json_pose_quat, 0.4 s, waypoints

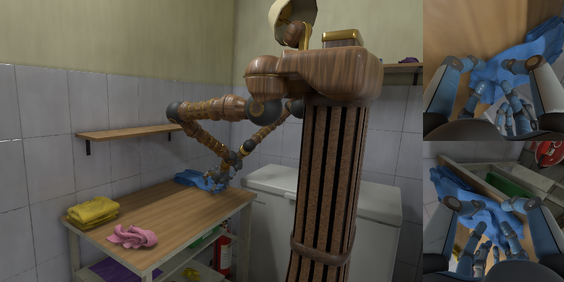R 602 -324 65, 58 21 -79, -75 50 -42, 50, tips 0 -35 179, 35 0 179, 0 34 179, -35 0 179. L 577 -166 41, 57 -21 -79, 76 51 41, 50, tips 0 35 179, 35 0 179, 0 -35 179, -34 0 179. Base. Camera -273 1060 592, 57 -81 -17, -81 -58 3
{"right": {"position": [0.602, -0.324, 0.065], "rotation": [0.318, -0.495, 0.806, -0.067], "gripper": 0.050, "thumb": [0.000, -0.035, 0.179], "index": [0.035, 0.000, 0.179], "middle": [0.000, 0.034, 0.179], "ring": [-0.035, 0.000, 0.179]}, "left": {"position": [0.577, -0.166, 0.041], "rotation": [0.317, 0.493, 0.808, 0.063], "gripper": 0.050, "thumb": [0.000, 0.035, 0.179], "index": [0.035, 0.000, 0.179], "middle": [0.000, -0.035, 0.179], "ring": [-0.034, 0.000, 0.179]}, "base": [0.000, 0.000, 0.000]}

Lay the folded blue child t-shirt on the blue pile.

{"right": {"gripper": 0.049}, "left": {"position": [0.578, -0.164, 0.035], "rotation": [0.317, 0.493, 0.808, 0.062], "index": [0.035, -0.001, 0.180], "ring": [-0.035, 0.000, 0.179]}}
